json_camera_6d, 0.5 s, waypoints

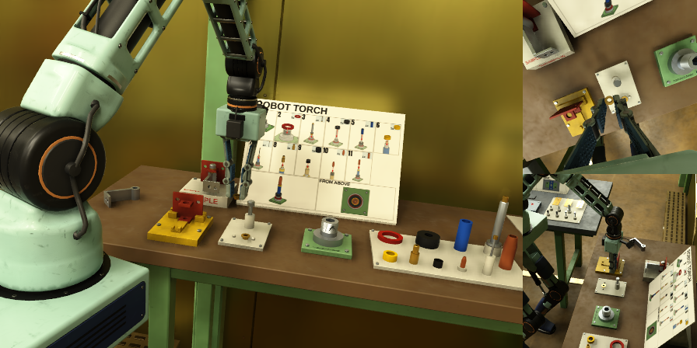R -54 33 1090, -7 94 32, 96 15 -24, 19. Camera 472, 9 -95 -30
{"arm": {"position": [-0.054, 0.033, 1.090], "rotation": [0.273, -0.293, 0.917, 0.959, 0.154, -0.237], "gripper": 0.019}}

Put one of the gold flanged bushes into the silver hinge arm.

{"arm": {"position": [-0.224, -0.019, 1.179], "rotation": [0.683, -0.297, 0.668, 0.731, 0.262, -0.631], "gripper": 0.009}}
